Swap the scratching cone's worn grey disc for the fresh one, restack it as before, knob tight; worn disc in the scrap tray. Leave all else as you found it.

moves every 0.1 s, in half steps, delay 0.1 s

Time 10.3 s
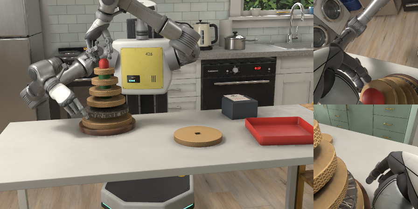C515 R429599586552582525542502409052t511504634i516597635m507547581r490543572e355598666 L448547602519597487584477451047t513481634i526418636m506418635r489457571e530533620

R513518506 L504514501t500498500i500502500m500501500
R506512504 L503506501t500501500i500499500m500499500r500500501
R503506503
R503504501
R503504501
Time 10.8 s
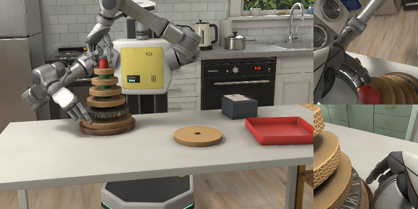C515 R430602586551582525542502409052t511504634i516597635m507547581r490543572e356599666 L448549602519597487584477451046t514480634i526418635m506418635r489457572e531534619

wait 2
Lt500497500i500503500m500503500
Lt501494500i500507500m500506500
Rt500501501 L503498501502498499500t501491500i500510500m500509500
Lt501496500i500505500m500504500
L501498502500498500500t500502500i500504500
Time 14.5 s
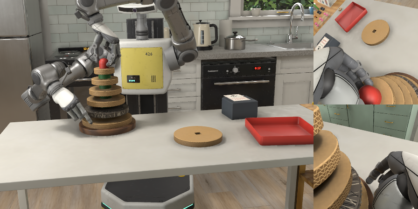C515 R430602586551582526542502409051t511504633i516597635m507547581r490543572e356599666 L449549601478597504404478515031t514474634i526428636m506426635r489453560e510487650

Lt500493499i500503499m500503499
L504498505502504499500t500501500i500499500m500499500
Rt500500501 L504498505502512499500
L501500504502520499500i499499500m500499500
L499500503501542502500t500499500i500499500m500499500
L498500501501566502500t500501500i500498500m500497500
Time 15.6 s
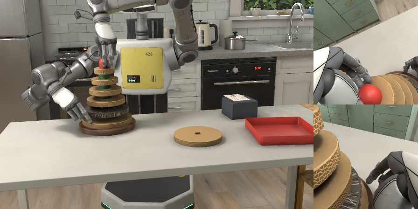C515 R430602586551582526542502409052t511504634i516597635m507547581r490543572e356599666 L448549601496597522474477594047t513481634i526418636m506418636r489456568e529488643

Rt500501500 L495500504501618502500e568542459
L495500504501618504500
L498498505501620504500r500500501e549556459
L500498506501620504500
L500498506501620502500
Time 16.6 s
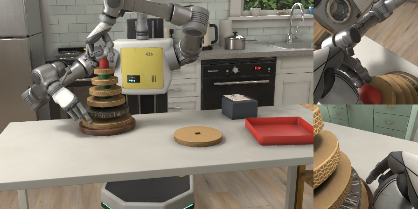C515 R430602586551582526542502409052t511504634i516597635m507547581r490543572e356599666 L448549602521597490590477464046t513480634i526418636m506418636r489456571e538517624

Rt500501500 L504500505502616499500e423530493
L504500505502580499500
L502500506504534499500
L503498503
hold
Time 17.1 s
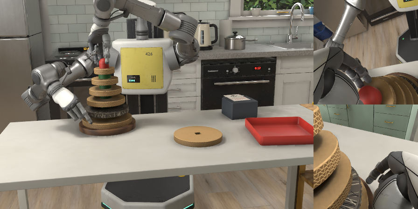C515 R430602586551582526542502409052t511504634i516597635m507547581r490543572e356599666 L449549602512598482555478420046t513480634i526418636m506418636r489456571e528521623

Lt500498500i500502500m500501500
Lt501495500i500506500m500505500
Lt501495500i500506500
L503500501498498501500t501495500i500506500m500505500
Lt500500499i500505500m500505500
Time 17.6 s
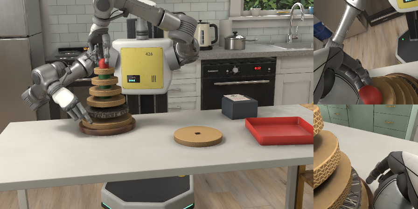C515 R430602586551582526542502409052t511504634i516597635m507547581r490543572e356599666 L448549602512598481556478420037t514477634i526425636m506423636r489456571e528521623

L503498503500498500500t500494499i499503499m500503499
L501498504500496500500t501483496i499507498m500506497r500500497
L501498502500488500500t503472492i498511496m500510495
L501498502500478500500t503470490i499513496m500512495r500500497
L499498503500456500500t503470491i498514496m500513496r500500497
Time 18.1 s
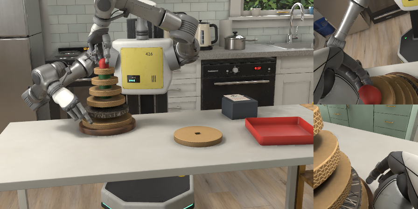C515 R430602586551582526542503409052t511504634i516597635m507547581r490543572e356599666 L449549602514597482563478426031t515474634i526428635m507426634r489456568e530521623

L499496503500434500500t502471491r500500497e540482505
L498496501500410500500t502472492i498512497m499512497r500500497
L499496498498392501500t502475493i498511497m499510497r500499497
L499496496499384503500t501478494i499509498m500509497r500499497e550452522
L501498496499382503500t501481495i499508498m500507497r500499497
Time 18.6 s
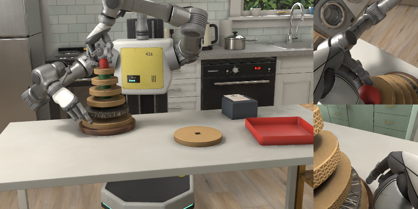C515 R430602586551582526542502409052t511504634i516597635m507547581r490543572e356599666 L448549602523597499597477498031t515474634i526428635m506426635r489456563e542512626

L501498496498382501500t501483496i499507498m500507498r500499497
L503498497498382501500t500485496m500506498e501436538
L505498496498382501500t500485496r500499499
L505498496498382501500t500484496m500507498r500499499
Rt500501500 L508498497500380500500t501482496i499509498m499509498e450446539
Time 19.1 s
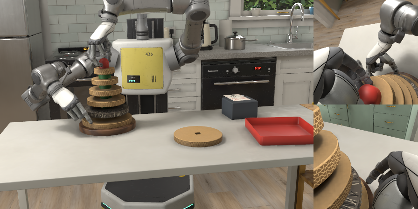C515 R430602586551582526542502409051t511504634i516597635m507547581r490543572e356599666 L448549601512597520546477586031t515474634i526428635m507426635r489454560e541496636

L508498497499380498500t501480495m499509497e438450541
L508498499499382498500t501480495e427462539
L509498501499382498500t501481495e423474536
L510498503499382498500t500482495m500508497e418484531
L510496503499382496500t500482496e416494526
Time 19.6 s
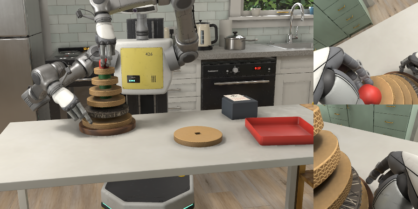C515 R430602586551582526542502409051t511504634i516597635m507547581r490543572e356599666 L448549601487597520444476579031t515474634i526428635m506426635r489454560e524486647

Rt500501501 L508496506499384496500t500482496i498508498m500507498e418504521
L508498506499386498500t500482496e425512516
L506496506500422500500t500483496
L506498504499468498500t500483496i499507498m500506498
Rt500501500 L505498502t500484496
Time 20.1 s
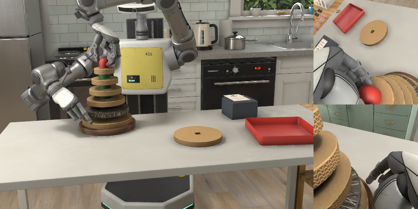C515 R430602586551582526541503409052t511504634i516597635m507547581r490543572e356599666 L449549601478597505404477516031t514474634i526428635m506426635r489454560e510487651

Lt500484496
L503498503500500500500t500485496i498506498
Lt500485496
Lt500485496
Lt500485496
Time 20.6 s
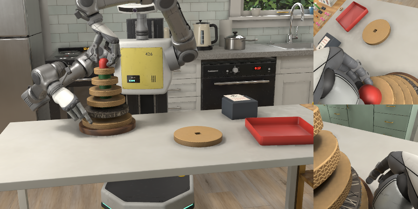C515 R430602586551582526542503409052t511504634i516597635m507547581r490543572e356599666 L449549601478598504404478514031t515474634i526428635m506426635r489454560e509487651

Rt500501499 Lt500486497
Lt500493499i500503499m500503499
L505498502500504500500t500500501i500499500m500500501
L505496502500510500500t500501500m500499500
L504498501501518502500
L502498499501538502500t500500499i500499500m500499499
Rt500501501 L499500498500562500500i500498500m500498500
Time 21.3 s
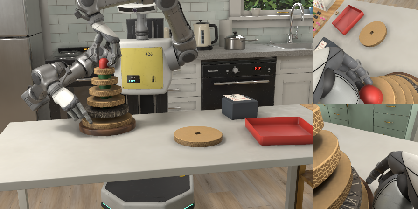C515 R430602586551582525542502409051t511504633i516597635m507547581r490543572e356599666 L449549601479597508407477529036t514477634i526426635m507425635r489454560e512486650

L499500498500586500500t499504500i500494500m500494500r500501501e546498486
L497500499501606502500t499505500i500494500m500494500r500502505
L497498499501616502500i500495500r500501506
L497498499499620503500t500501500r500501506e577518466
L496498501499620503500t500499500r500501506
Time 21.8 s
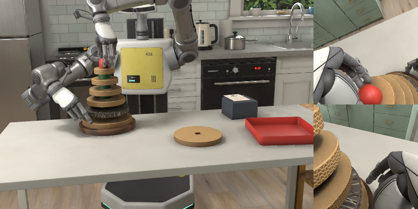C515 R430602586551582526542502409052t511504634i516597635m507547581r490543572e356599666 L449549601495597522470477593047t513481634i526419635m507419635r489455566e529488644

L496498506499620503500r500501505
L496498506501620502500e563548456
L498498505501620502500
L498498505501620504500r500500501
L499500504503618503500e521568458
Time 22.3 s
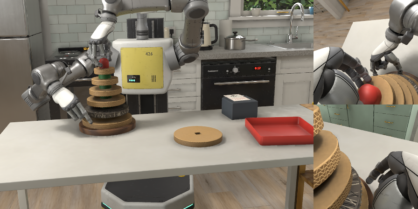C515 R430602586551582525542502409051t511504634i516597635m507547581r490543572e356599666 L448549602518597514570477568046t514480634i526419635m507419635r489456571e543500633

L502500506503618501500
L501498508501620502500
L503498508501620502500e467562467
L505500507503618501500e451552475
Rt500501500 L505500507502620499500e434546481
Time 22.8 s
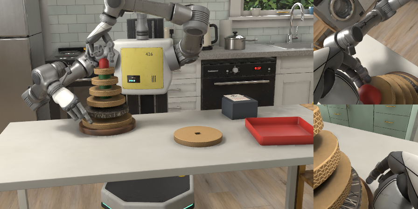C515 R430602586551582526542502409051t511504634i516597635m507547581r490543572e356599666 L449549602521597491592477468046t514480634i526418635m507419635r489456571e539516625

L504500505502620499500e425538491
L504500505502590499500
L503500503502542499500
L503498503
hold
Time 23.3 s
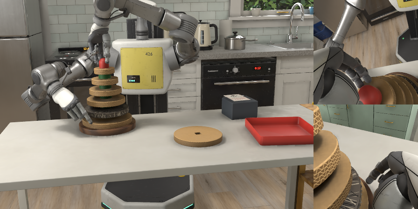C515 R430602586551582526542502409051t511504634i516597635m507547581r490543572e356599666 L449549602511598481555478420046t514480634i526418635m507419635r489456571e528521623

hold
Lt501496500i500503500m500503500
Lt501495500i500507500m500504500
Li500504500m500504500
Rt500501500 L503500501500498500500t501496500i500504500m500504500
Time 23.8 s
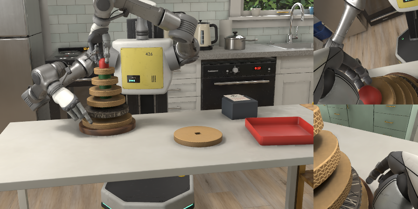C515 R430602586551582526542502409051t511504634i516597635m507547581r490543572e356599666 L449549602512597481555478420038t514477634i526424635m507422635r489456571e528521623

Lt500501500i500504500m500504500
L503498501500496500500m500504500
L501498502500488500500t501492498i499502499m500502499r500500499
L501498502500480500500t502477495i498508498m500508497r500500497
L501498502500462500500t504465488i498514495m500514494
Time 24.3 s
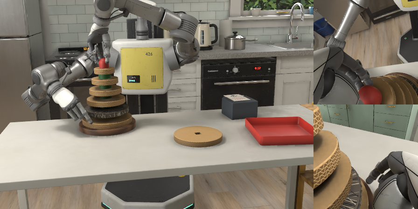C515 R430602586551582526542502409051t511504634i516597635m507547581r490543572e356599666 L449549602514597482562478425032t514475634i525427635m507426635r489456570e529520623

L501498502500438500500t503464488i498516495m499516494r500500497
L498498501500414500500t503466488i498516495m499516494r500500497e549476508
L497498499498394501500t503467489r500500497
L499498498498384501500t502470490i498514496m500514495r500500497
L501498496499382503500t502473492i499512497m500513496r500499497e539446526
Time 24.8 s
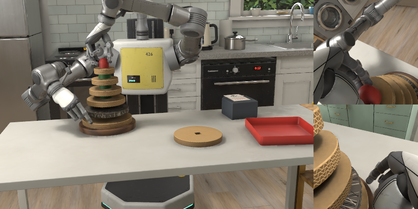C515 R430602586551582526542502409051t511504634i516597635m507547581r490543572e356599666 L448549602524597498597476495030t515473634i525428635m506426634r489456565e541513626

L502498495499382503500t501476493i499511497m500511497r500499497
L503498497498382501500t501478494i499509498m500510497r500499497e507436538
L505498496498382501500t500481495m500510497
L505498496498382501500t500483496i499508498m500509497r500499498e470440540
L508498497498382501500t500484496
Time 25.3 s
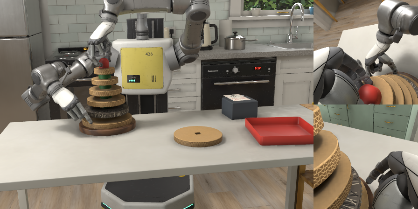C515 R430602586551582526542502409051t511505634i516597635m507547581r490543572e356599666 L448549601512597520549477584031t515474634i526428635m507426635r489455561e541496636

L508498499499382498500t500483496m500508497r500498499e440452540
L508498499499382498500t500483496e429460540
L509498501499382498500t500482495i498508498m499509497e423472536
L510498503499382498500t500481495e420482531
L510498503499382498500t500481495e416492528
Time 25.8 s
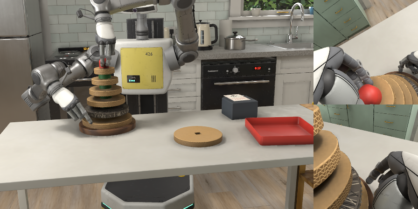C515 R430602586551582526542502409051t511505634i516597635m507547581r490543572e356599666 L448549601488597520447476582031t515474634i526428635m507426635r489453560e524486646

L510498505499384498500t500480495i498509498m500509497e417502523
L508498506499384498500t500479495e423512517
L506498506499414498500t500479495m500509497e443514507
L506498504499460498500t500479494
Lt500480495
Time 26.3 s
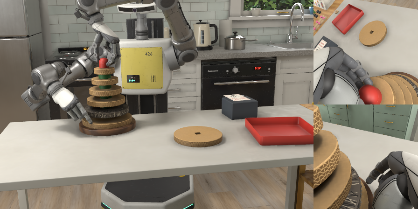C515 R430602586551582526541502409052t511504634i516597635m507547581r490543572e356599666 L449549601478597505404477516031t514474634i525428635m507427635r489453560e509486651

Lt500480495i499507498m500508498
L503498503500500500500t500481495m500507498
Lt500481495
Lt500481495
Lt500481495
Lt500481495
Rt500501501 Lt500489498i499504499m500504499
L503498503500504500500t500499500i500501500m500501500
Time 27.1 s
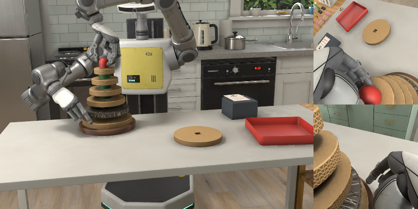C515 R430602586551582526542502409051t511504634i516597635m507547581r490543572e356599666 L449549601478597504404478514031t514475634i526428635m507427635r489453560e509486651

L505498502500510500500t500501500i500499500m500499500
Rt500501500 L503498501500516500500
L500498500500532500500t500500499i500499500m500499500
L500500500501556502500i500499500m500498500
L499500498501582502500t499503500i500495500m500495500
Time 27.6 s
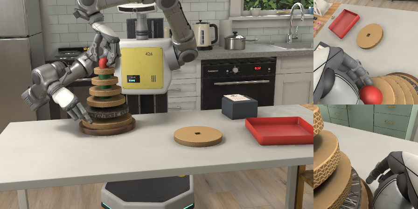C515 R430602586551582526542502409051t511505634i516597635m507547581r490543572e356599666 L449549601480597510410478538036t514477634i526426635m507425635r489453560e513486650

L499500498501604502500t499505500i500492500m500493500r500502505e561500481
L497498499500614500500t499504500i500494500m500495500r500503507
Rt500501500 L496498501499618503500t500501500r500503507
L496500501499620503500r500501506e578526462
L496500501501620502500
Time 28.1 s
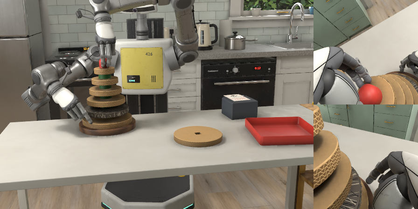C515 R430602586551582526542502409051t511504634i516597635m507547581r490543572e356599666 L448549601499597523486477596046t513481634i526419635m507418635r489456568e532488643

L495498504501620502500r500500503e563546456
L498498505501620504500
L498498505501620504500
Rt500501499 L499500504501620504500e525566457
L500498506501620502500
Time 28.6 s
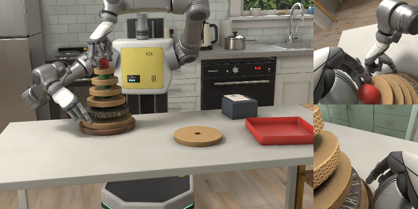C515 R430602586551582526542502409052t511504634i516597635m507547581r490543572e356599666 L448549601520597512580477555046t513481634i526419635m507418635r489456571e544502632

L501498508501620502500
L503500508503618501500
L505500507503620501500e454556472
Rt500501501 L506500504503620501500e438548480
L506498506502620499500
